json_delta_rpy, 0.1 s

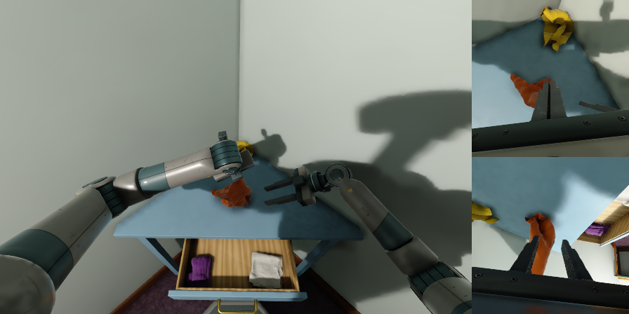R 534 -127 913, 8 79 -61, -100 6 -5, 49. L 588 -8 979, 44 -12 -89, 31 -91 28, 2. Base. Head 0 49. Camera 134 -1 1596, 66 0 -75, 0 -100 0

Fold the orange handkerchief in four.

{}
